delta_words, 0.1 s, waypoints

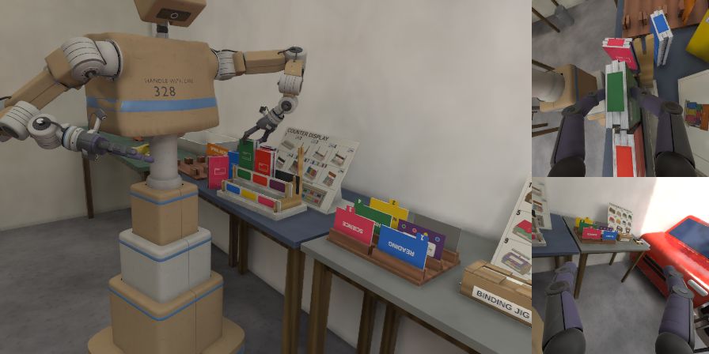R -297 219 905, 98 20 -6, 2 -35 -94, 126, tips 0 -74 146, 0 74 147. L -54 295 1513, -61 73 30, 69 30 66, 26, tips 0 21 145, 0 -21 145. Base. Camera 506, 1 28 96, 100 -5 0

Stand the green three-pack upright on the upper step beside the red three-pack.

R right 0 tipaway 0 L down 10 tipaway 0 close 14t500468483i500546472 B500501500
